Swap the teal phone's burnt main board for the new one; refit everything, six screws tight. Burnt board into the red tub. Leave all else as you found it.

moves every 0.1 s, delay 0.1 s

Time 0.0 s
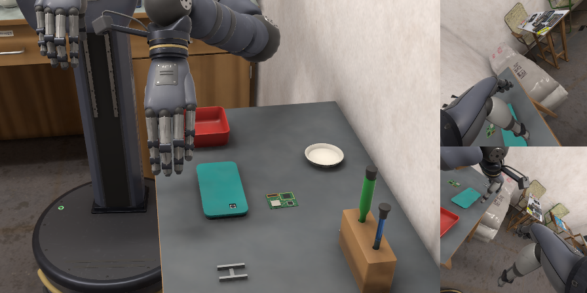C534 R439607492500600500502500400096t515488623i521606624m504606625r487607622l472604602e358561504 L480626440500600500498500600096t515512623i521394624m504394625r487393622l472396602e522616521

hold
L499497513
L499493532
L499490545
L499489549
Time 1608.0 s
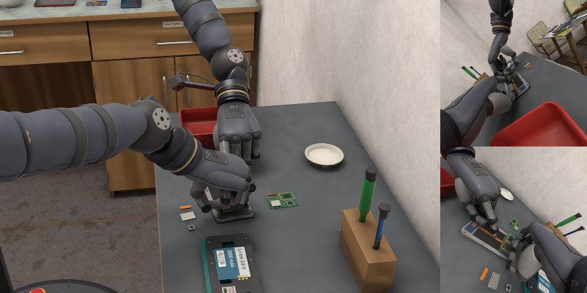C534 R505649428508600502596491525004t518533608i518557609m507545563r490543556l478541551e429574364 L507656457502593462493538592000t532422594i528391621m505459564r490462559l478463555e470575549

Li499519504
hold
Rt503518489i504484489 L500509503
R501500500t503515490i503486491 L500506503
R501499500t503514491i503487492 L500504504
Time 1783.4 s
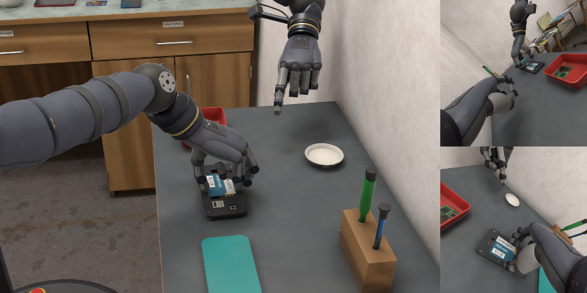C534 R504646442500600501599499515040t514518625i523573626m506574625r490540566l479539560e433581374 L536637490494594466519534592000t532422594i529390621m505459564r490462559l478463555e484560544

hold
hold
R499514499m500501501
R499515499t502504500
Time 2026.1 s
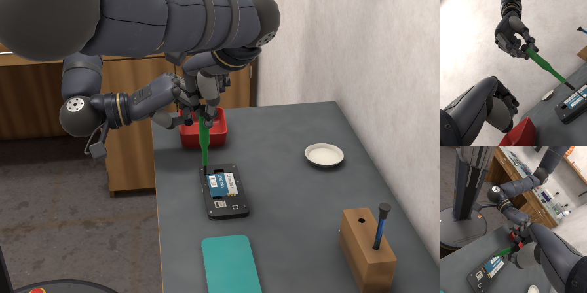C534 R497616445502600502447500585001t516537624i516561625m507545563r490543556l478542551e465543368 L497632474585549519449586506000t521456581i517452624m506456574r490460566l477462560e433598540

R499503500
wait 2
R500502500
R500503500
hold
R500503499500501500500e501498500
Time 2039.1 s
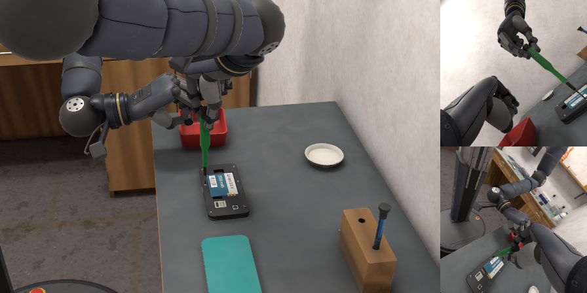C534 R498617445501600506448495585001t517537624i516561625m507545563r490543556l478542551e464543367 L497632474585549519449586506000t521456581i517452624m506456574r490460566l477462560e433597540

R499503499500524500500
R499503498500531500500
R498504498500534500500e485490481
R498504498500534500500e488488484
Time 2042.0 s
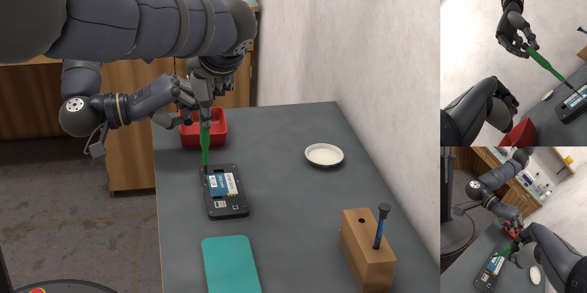C534 R497616444502600504470497595001t516537625i515561625m507545563r490543556l478542551e460540362 L497632474585549519449586506000t521456581i517452624m506456574r490460566l477462560e433598540

R501500502500445500500
R501500502500444500500e531499546
R500500502499444500500
R500499502499443500500e525494548
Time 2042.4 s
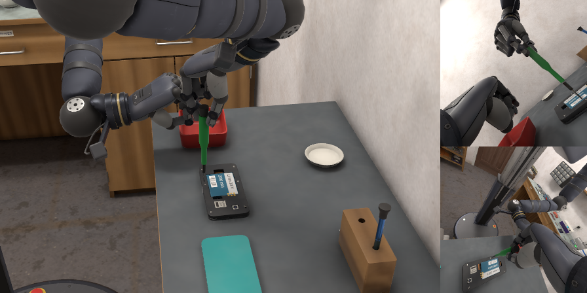C534 R497616445498600505406497535001t516537625i515561625m507545563r490543556l478542551e475541383 L497632474585549519449586506000t521456581i517452624m506456574r490460566l477462560e433597540

R500500502499450500500
R501500501499462499500
R500501500499477499500
R499501499499490500500
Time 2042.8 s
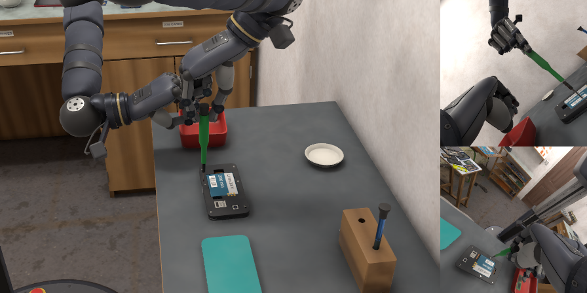C534 R497616446496600503402497478001t516537625i515561625m507545563r490543556l478542551e481540395 L497632474585549519449586506000t521456581i517452624m506456574r490460566l477462560e433598540

R500502499t501518493
hold
R500501500
hold
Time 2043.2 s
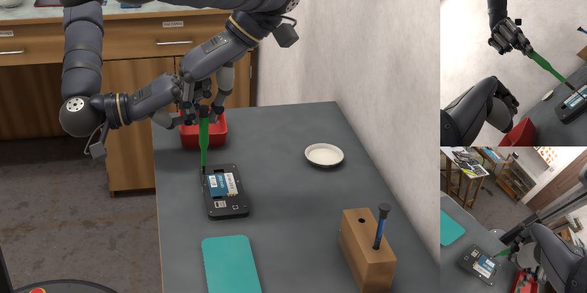C534 R497616446496600502403496476001t515537625i515561625m507545563r490543556l478542551e481540396 L497632474585549519449586506000t521456581i517452624m506456574r490460566l477462560e433598540

hold
hold
R500499500501500499500
R499499500501500498500
R500499500500500498500
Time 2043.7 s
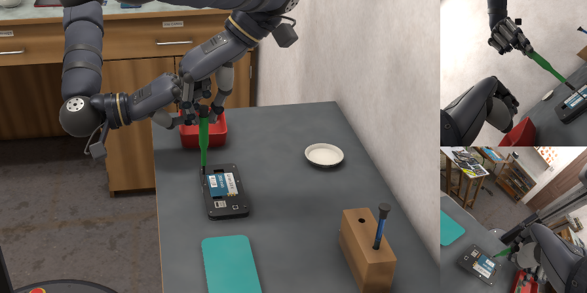C534 R497616446496600502403497476001t515537625i515561625m507545563r490543556l478542551e481540396 L497632474585549519449586506000t521456581i517452624m506456574r490460566l477462560e433598540

R500500500
hold
hold
hold
R499501499
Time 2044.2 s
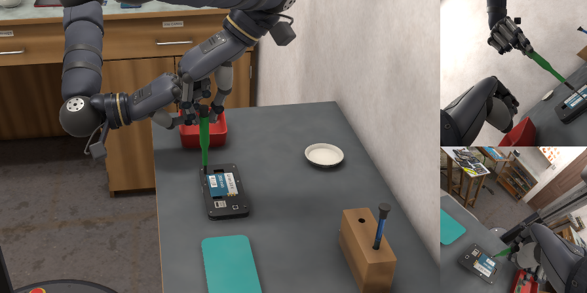C534 R497616446498600502403499476001t515537625i515561625m507545563r490543556l478542551e481540395 L497632474585549519449586506000t521456581i517452624m506456574r490460566l477462560e433598540

hold
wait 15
R500501500
hold
R500501500
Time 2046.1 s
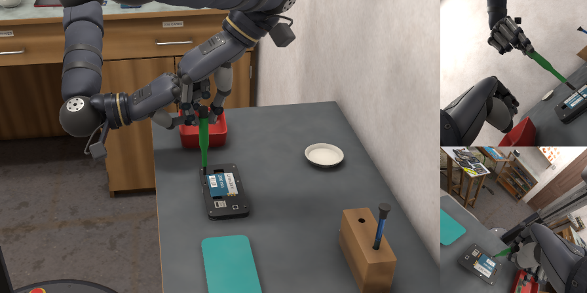C534 R497617445498600502403499476001t515537625i515561625m507545563r490543556l478542551e481540395 L497632474585549519449586506000t521456581i517452624m506456574r490460566l477462560e433598540

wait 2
R500501500
R500502500
hold
R500502500500501500500
R501502500500507500500e499499497
R501502500500515500500
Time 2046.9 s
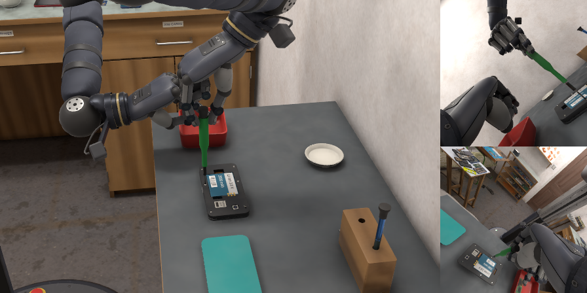C534 R497617446498600503403499478001t515537624i515561625m507545563r490543556l478542551e481540395 L497632474585549519449586506000t521456581i517452624m506456574r490460566l477462560e433598540

R501502499500524500500
R500502499500530500500
R500502498500533500500e489503475
R500502498500534500500
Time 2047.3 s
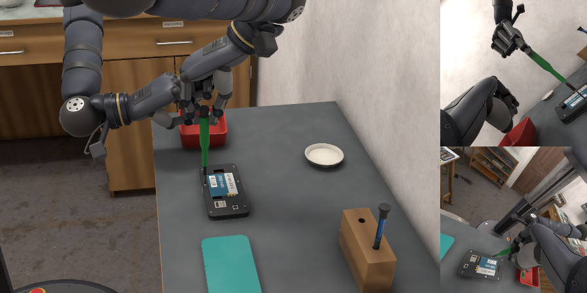C534 R497617446499600503401499514001t515537624i515561625m507545563r490543556l478542551e478541390 L497632474585549519449586506000t521456581i517452624m506456574r490460566l477462560e433597540

R500502498501535500500
R500502499501535500500e484501471
R500502498500534500500
R500502498500533500500
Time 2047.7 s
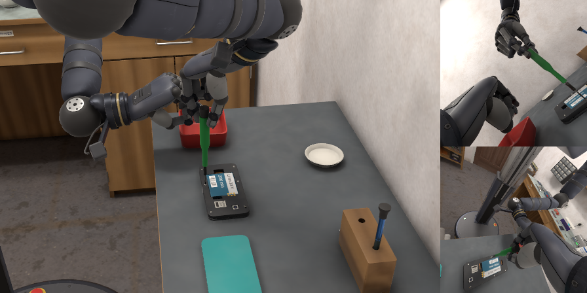C534 R497617445501600503420499560001t515537624i515561625m507545563r490543556l478542551e472542378 L497632474585549519449586506000t521456581i517452624m506456574r490460566l477462560e433597540

R499502498500527500500
R499502499500520500500
R500502499500511500500
hold
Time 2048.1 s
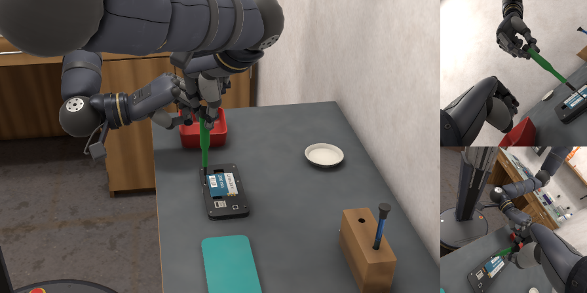C534 R497617445501600503446499584001t515537624i515561625m507545563r490543556l478542551e466542369 L497632474585549519449586506000t521456581i517452624m506456574r490460566l477462560e433597540

hold
R500502500
R500502500500502500500
R500502499500507500500
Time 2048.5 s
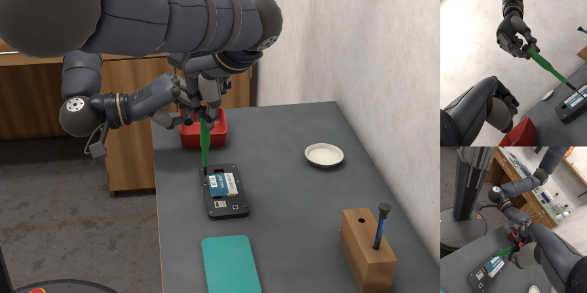C534 R497617445501600503447499585001t515537624i515561625m507545563r490543556l478542551e466542369 L497632474585549519449586506000t521456581i517452624m506456574r490460566l477462560e433597540

R499502498500514499500
R499502498500523499500e488495484
R499502499500531500500
R499503499500534500500
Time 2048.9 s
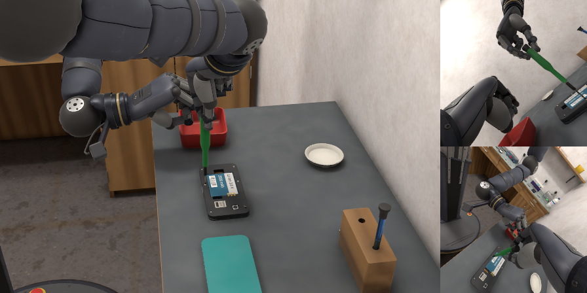C534 R497617445503600502476499597001t515537624i515561625m507545563r490543556l478542551e461540363 L497632474585549519449586506000t521456581i517452624m506456574r490460566l477462560e433597540

R498503498500534500500
R498503498500533500500
R498503500500533500500e486503489
R498503501500533500500e479520490
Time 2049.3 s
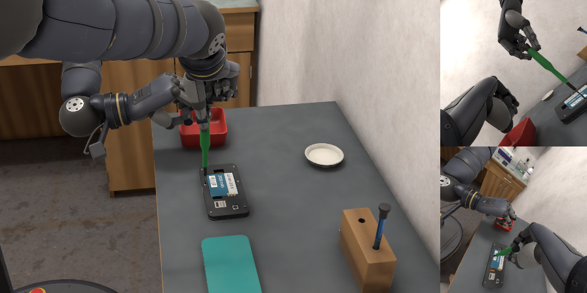C534 R497617444503600500519499598001t515537624i515561625m507545563r490543556l478542551e457538358 L497632474585549519449586506000t521456581i517452624m506456574r490460566l477462560e433597540

R498503500500533500500
R499502499500528500500
R500502499500521500500
R501502499500513500500
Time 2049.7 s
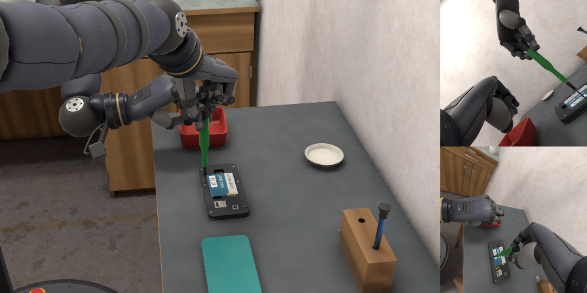C534 R496617444503600499558499582001t514537624i515561625m507545563r490543556l478542551e449546355 L496632474585549519449586506000t521456581i517452624m506456574r490460566l477462560e433597540

hold
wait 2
R499501500
R499500500
R500498500
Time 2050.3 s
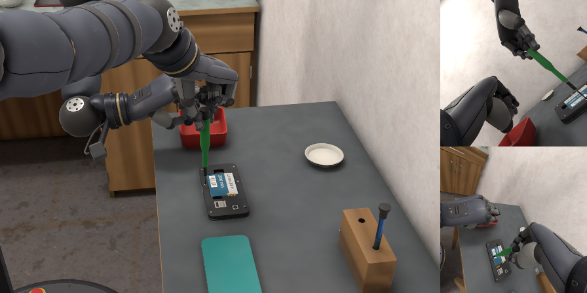C534 R496617444503600499564499577001t514537624i515561625m507545563r490543556l478542551e447549355 L497632474585549519449586506000t521456581i517452624m506456574r490460566l477462560e433597540

R500496500500498500500
R500496500500488500500
R500498501500477500500
R501500500500471500500
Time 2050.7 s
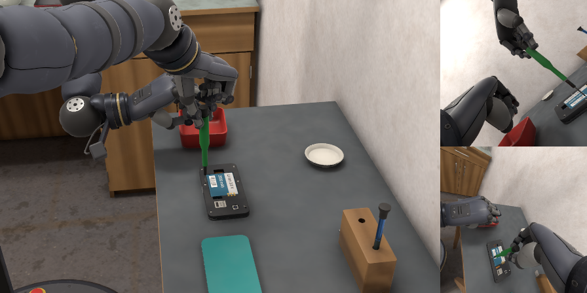C534 R496616444503600499558499581001t514537624i515561625m507545563r490543556l478542551e448547355 L497632474585549519449586506000t521456581i517452624m506456574r490460566l477462560e433597540

R502500500500469500500e520477507
R502500500500469500500
R501499500500466500500
R500500500500462500500e517502516
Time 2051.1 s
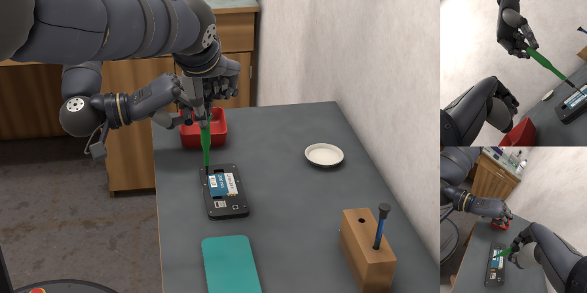C534 R497616444503600500512500599001t514537624i515561625m507545563r490543556l478542551e457538358 L497632474585549519449586506000t521456581i517452624m506456574r490460566l477462560e433597540

R500499501501458500500t504518493i503482493
R501499502501453501500
R501500502500447501500e528506536
R501500502500444500500
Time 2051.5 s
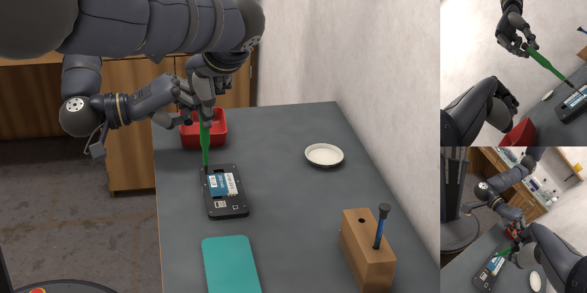C534 R497616444502600502458499591001t515537624i515561625m507545563r490543556l478542551e463541365 L497632474585549519449586506000t521456581i517452624m506456574r490460566l477462560e433598540

R500500502500443500500e530498546
R500500502500444500500
R500499502499444500500
R500500501499453499500e517493536
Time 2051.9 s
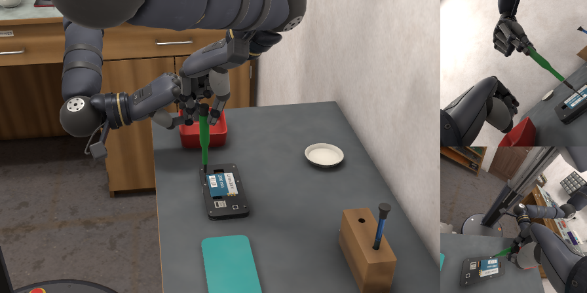C534 R497616445499600504402498521001t516537624i515561625m507545563r490543556l478542551e478541388 L497632474585549519449586506000t521456581i517452624m506456574r490460566l477462560e433597539

R500500501499465499500
R500501500499479500500
hold
R500502499
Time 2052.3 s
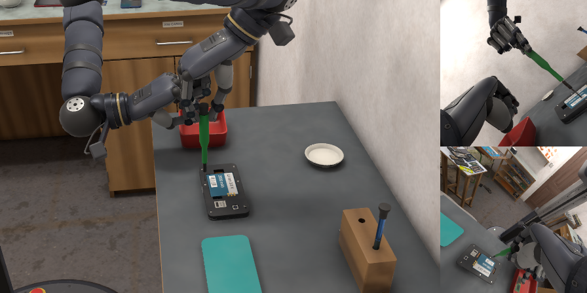C534 R497616446497600503403498476001t516537624i515561625m507545563r490543556l478542551e481539395 L497632474585549519449586506000t521456581i517452624m506456574r490460566l477462560e433597540

hold
hold
hold
R500501500
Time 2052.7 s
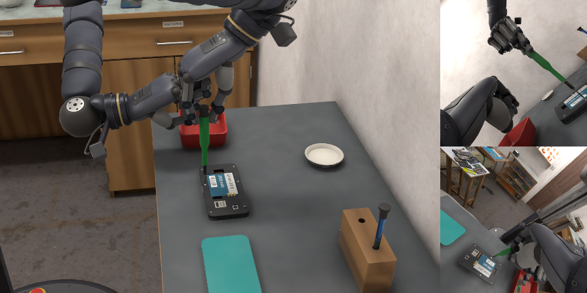C534 R497616446497600503403498476001t516537624i515561625m507545563r490543556l478542551e481539395 L497632474585549519449586506000t521456581i517452624m506456574r490460566l477462560e433597540

hold
R500501500t501518493
hold
hold
